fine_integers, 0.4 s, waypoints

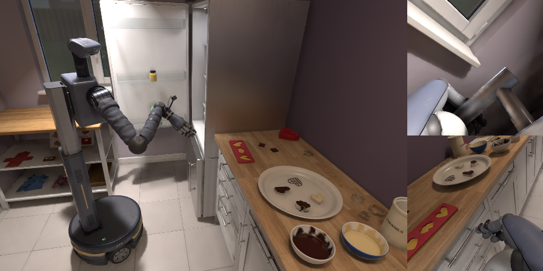R 496 -447 152, 76 -10 -64, -21 -97 -9, 96, tips 15 -12 123, 21 106 124, 4 106 125, -13 107 122, -28 104 102. L 470 579 82, 87 -48 -14, -48 -87 -1, 0, tips 14 -51 120, 22 -52 126, 3 -45 122, -11 -42 119, -28 -54 109. Base. Camera -275 -1502 764, 57 68 -45, 78 -63 2
49591,-44723,15162,28182,-3606,13307,9600,1495,-1207,12305,2111,10569,12422,395,10636,12531,-1254,10673,12161,-2815,10438,10221,46988,57890,8244,20825,-5453,18171,0,1418,-5122,11951,2181,-5188,12607,350,-4505,12207,-1078,-4250,11879,-2762,-5403,10888,0,0,0

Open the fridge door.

49475,-44686,15222,28170,-3607,13319,9600,1492,-1200,12307,2112,10562,12425,393,10631,12533,-1256,10666,12164,-2816,10434,10224,50624,65611,8131,20927,-5226,18195,0,2245,-8692,9145,1786,-1894,10700,556,-3661,11671,-1075,-4242,11879,-2748,-5200,10828,-1,0,1
